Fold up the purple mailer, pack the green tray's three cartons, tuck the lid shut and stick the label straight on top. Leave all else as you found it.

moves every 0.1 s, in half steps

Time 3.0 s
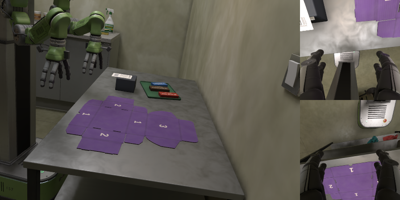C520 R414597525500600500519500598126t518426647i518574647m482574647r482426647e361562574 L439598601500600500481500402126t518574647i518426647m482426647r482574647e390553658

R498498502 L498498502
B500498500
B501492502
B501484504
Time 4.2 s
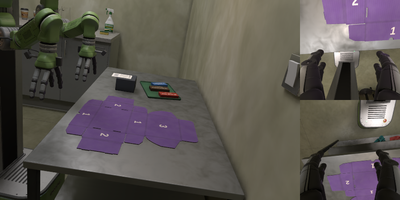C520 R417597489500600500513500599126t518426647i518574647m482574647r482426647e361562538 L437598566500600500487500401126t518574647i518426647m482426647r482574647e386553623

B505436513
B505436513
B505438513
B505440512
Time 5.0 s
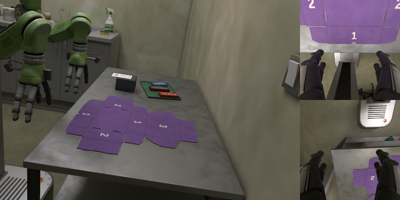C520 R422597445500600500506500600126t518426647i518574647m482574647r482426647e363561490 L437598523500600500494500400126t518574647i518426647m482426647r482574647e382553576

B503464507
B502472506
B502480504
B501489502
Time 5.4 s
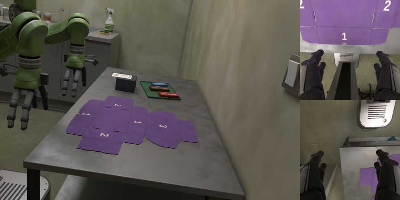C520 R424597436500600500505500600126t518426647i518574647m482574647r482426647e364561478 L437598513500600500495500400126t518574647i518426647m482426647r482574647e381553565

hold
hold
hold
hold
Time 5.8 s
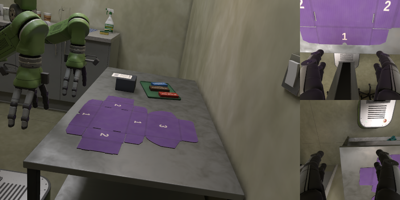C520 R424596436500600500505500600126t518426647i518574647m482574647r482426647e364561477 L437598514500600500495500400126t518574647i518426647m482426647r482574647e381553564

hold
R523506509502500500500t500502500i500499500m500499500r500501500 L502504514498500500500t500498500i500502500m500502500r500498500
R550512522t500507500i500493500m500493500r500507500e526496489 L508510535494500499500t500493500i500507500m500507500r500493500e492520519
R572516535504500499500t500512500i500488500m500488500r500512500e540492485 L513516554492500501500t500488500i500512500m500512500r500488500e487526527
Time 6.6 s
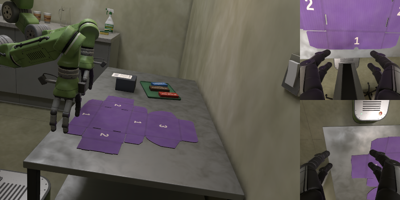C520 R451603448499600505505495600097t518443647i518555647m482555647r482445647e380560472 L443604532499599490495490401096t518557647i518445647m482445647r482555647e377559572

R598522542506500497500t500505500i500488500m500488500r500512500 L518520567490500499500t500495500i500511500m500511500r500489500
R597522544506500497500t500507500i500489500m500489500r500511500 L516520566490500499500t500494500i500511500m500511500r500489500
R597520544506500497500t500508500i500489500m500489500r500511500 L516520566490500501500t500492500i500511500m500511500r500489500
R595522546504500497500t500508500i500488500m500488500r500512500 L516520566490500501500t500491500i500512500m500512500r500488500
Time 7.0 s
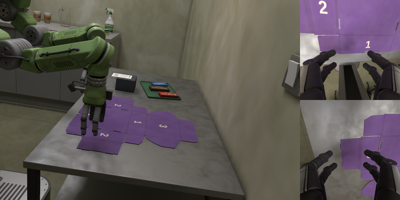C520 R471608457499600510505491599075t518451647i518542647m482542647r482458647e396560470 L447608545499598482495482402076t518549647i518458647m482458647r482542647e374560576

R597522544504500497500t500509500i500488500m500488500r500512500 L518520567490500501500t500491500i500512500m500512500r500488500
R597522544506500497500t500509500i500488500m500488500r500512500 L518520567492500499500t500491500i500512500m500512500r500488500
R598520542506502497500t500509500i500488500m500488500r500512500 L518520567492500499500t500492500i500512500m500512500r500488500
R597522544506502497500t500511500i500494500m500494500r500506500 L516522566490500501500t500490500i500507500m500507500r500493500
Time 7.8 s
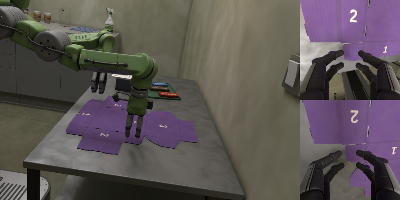C520 R503616471499599515505485599034t518473647i518522646m482522646r482478646e427549472 L453615567498596471495471404034t518528646i518478646m482478646r482522646e377562580

Rt500504500i500499500m500499500r500501500 Lt500496500i500501500m500501500r500499500
Rt500510498i500490497m500490497r500510497 Lt500490498i500510497m500510497r500490497
Rt500498502i500510503m500510503r500490503 Lt500501502i500490503m500490503r500510503
R498502500 L500502500
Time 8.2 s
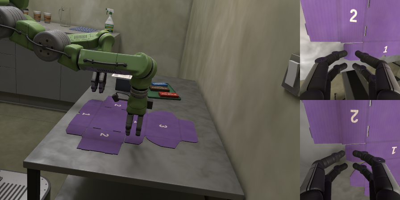C520 R503616471500599515505485599021t518480646i518516645m482516645r482484645e427549472 L453615567498596471495471404021t518520646i518484645m482484645r482516645e377562580

R498514502 L500516502
R496528503 L498528502
R495532505 L496532501t500501500
R495528505 L498528502
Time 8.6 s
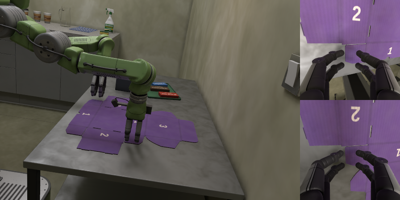C520 R503622472500599515505485599029t518477647i518522646m482522646r482478646e427550472 L453621567498596471495471404029t518523647i518478647m482478647r482522647e377564580

R495524505 L500526500
R493520505 L502522496
R491510509 L505512493
R484504512502500498500 L505504493
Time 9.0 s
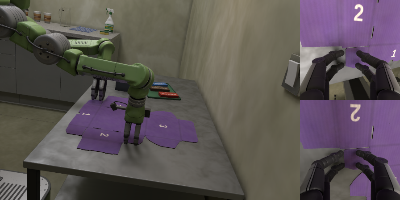C520 R502625473500599515505485599029t518477647i518522646m482522646r482478646e426552472 L454624566498596471495471404029t518523647i518478646m482478646r482522647e377565580

R476502517508500499500 L494500503
R469500520516500500500 L478500515498500500500
R467500522520500500500 L471500525i500499500m500499500
R469500522518500500500 L471500525
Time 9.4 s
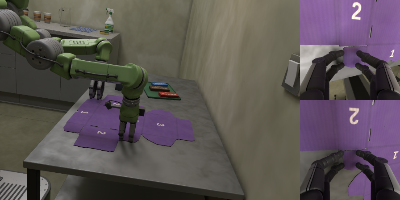C520 R497625477501597525505475597029t518478646i518522646m482522646r482477647e421557472 L450624569499596470495470405029t518523647i518478646m482478646r482522647e375565580

R478500515512500499500 L480500516
R487502506 Li500498501
Li500499501m500499501
R496502501502500500500t500498500 Li500499500
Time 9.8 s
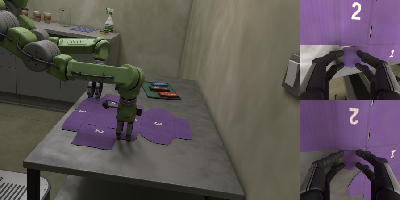C520 R495624479501596529505471596029t518478646i518523646m482522646r482477647e418559472 L448624571498596471495471405029t518523647i518478647m482477647r482522647e373565580

L498500500i500499500m500499501
hold
L500498500m500498500
R498498502t501498501 L516482500
R498494502 L540464499
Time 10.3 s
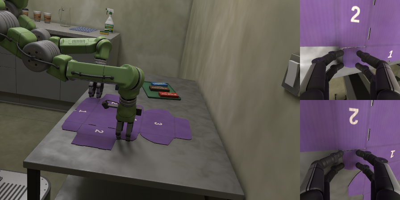C520 R495624479501596529505471596030t519477646i518522646m482522646r482477647e418559472 L451622571498596471495471405030t518523647i518477646m482476647r482522647e374565580

R498488502 L571470499m500501500
R498486500 L591486497m500501500
R500488498t499501500 L601496498
R502488496 L605496499
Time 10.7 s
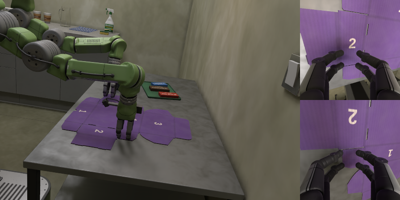C520 R496622479501596529505471596030t519476647i518522646m482522646r482477647e418559472 L470620570497596470495470405030t518523647i518477646m482477647r482522647e392562582

R505488495500502500500 L605496499500502498500
R505492495 L603496499
R504498497500502500500 L603496499
R504502497 L601498498
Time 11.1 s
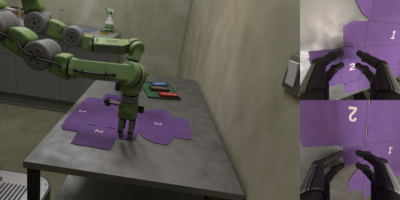C520 R497621478502596529506471595030t518477647i518522646m482522646r482477647e419557471 L492619570497595470494470405030t518523647i518477646m482477647r482522647e414556583

R502506498 L585510496
R498508502 L561522496
R496510503 L531524496
R495510505 L509516495
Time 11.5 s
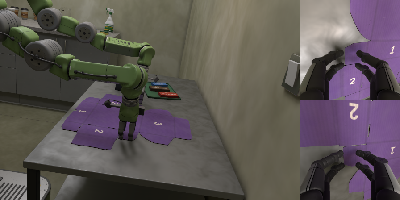C520 R498624478502596529506471596030t518477647i518522646m482522646r482477647e420557471 L504623569497596471494470405030t518523647i518477646m482477647r482522647e429549583

R497508512 L497510490
R498502516 L496502485
L495500489
R497498506 L497498496
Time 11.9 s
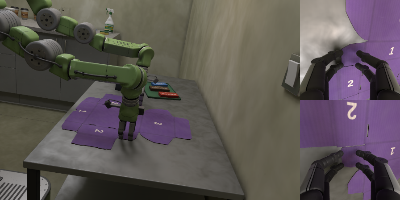C520 R498624480502596529506471596030t518477647i518522646m482522646r482475647e420558472 L503624567498596471494471405032t518523647i518475647m482475647r482522647e428550582

R498492504 L496494498i500502500
R498484504r500502500 L497484496m500503500
R497474506r500504499 L497472494i500503500m500503499
R497466510 L497464492m500504499
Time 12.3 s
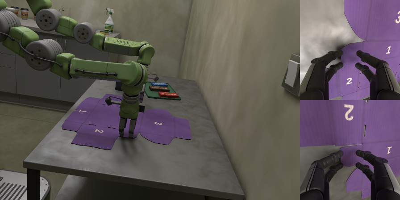C520 R498621481502596529506471596030t518476647i518522646m482522646r482473647e419558472 L503620566498596471494471405033t518523647i518474647m482474647r482522647e428549581

R498460514r500506499 L496462485i500504499
R499460522r500507498 L495462479i500505499m500505499
R500460532t501502499r500508498 L496460469m500506499
R499460542r500509498 L495462459i500506498m500506498
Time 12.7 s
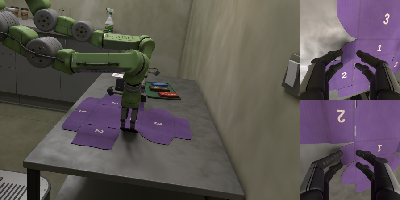C520 R498612485502596528506472596031t518476647i518522646m482522646r482472647e420556474 L503612562498596471494471404033t518523647i518474647m482474647r482522647e427547580

R500468552r500511498 L493466447m500507498
R501478557r500511498 L493476443i500506498m500507498
R499492540 L495492461i500505499
R498502518 L498500484i500502500m500502500
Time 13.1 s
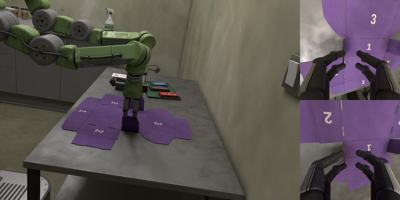C520 R499607494502596528506472596028t519478646i518523646m482523646r482484644e420554478 L502607553498596471494471404026t518523647i518481645m482482645r482522647e426546575

Rt499499501r500501501 Lm500500501
Rr500498502 Li500497501m500497501
Rr500495502 L496498501i500496501m500496501
Rr500493503
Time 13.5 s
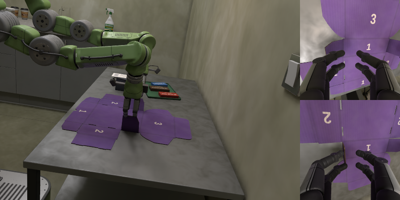C520 R499607494502596529506471596029t518477647i518523646m482523646r482485645e420555478 L502608553498596471494471405028t518523647i518479646m482479646r482522647e426546575

R496500485r500492503 L498498516
R493500463r500491503 L501494542
R491514442r500491502 L500508563
R492538433r500495501 L501536571
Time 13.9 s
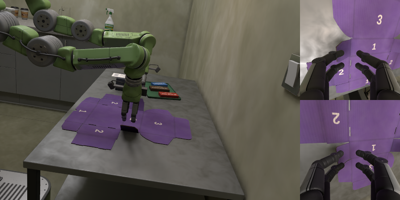C520 R498609485502596529506471595029t518477647i518523646m482523646r482476647e420555475 L503609562498596470494470405029t518523647i518478646m482478646r482522647e426546579

R495560443r500500499 L501560557
R496570469 L500570530
R498558502 L496558498
R500528532r500501500 L494530467
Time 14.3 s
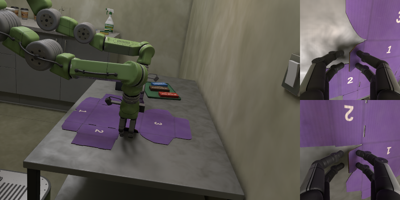C520 R498622481501596529506471595029t518477647i518523646m482523646r482477646e420558472 L503622566497595470494470405029t518523647i518478646m482478646r482522647e428549582

R500494548 L494496453
R498468548 L492468453
R498456550 L492454449
R501454561 L494454439
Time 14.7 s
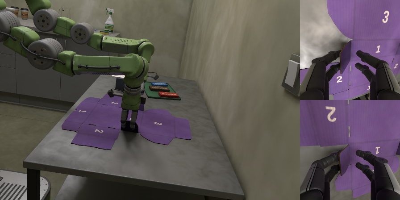C520 R498616492502596529506471596030t518477647i518523646m482523646r482477647e419558477 L502616555498596471494471405030t518523647i518477646m482477646r482522647e426550577

R503472571 L493474429
R505500577 L494500423
R503528571e508496519 L495528431m500501500e508498467
R502548553t501501499e507494523 L495548447i500501500e509502475
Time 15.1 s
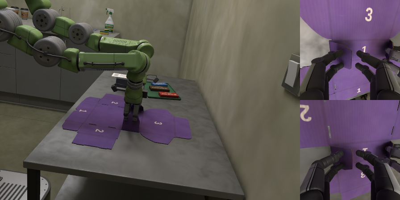C520 R499618507502596529506471596030t518477647i518523646m482523646r482476647e421557483 L502618541498596471494471405031t518523647i518476646m482477646r482522647e426549571

R498548532 L494548467
R498530514r500502499 L496530487
R497494492e504498500 L499492510e500512504
R492460471t499499501e496500485 L496460530i500500501m500499501
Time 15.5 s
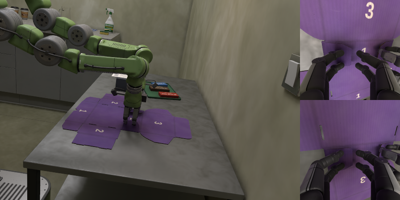C520 R499621508502596529506471596029t519478646i518523646m482523646r482478646e421556485 L501621539498596471494471405029t518523647i518478646m482478646r482522647e427551569

R485440444 L493440558
R469446422r500499500 L482446582
R441470424r500499501 L451470583
R412488449 L418488560
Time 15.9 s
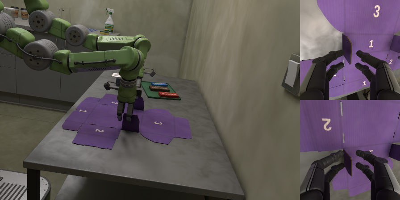C520 R491612494502596529506471595030t518477647i518523646m482523646r482477646e414560479 L495612554499595470494470405030t518523647i518477647m482477647r482522647e420553576

R391504470 L392504543
R384510476 L386510538
R385512472500500502500 L390514543
R389516468 L396516545502502502500
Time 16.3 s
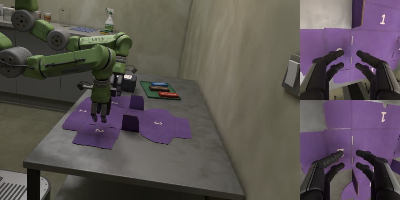C520 R467614489503596529506471595030t518477647i518523646m482523646r482477647e393569477 L472614563499596470494470405030t518523647i518477647m482477647r482522647e399562579

R391518466 L395518547
R389518466 L395518547
R401524472 L404524540
R420534482 L424534531
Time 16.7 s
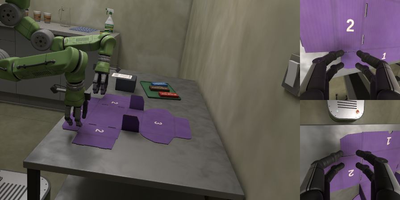C520 R447619482503596529506471595030t518477647i518523646m482523646r482477647e373574478 L452619572499596471494471405030t518523647i518477647m482477647r482522647e379566581

R449536492 L452536516
R478528499 L479528503
R497518506 L495518493
R502506514 L500506486
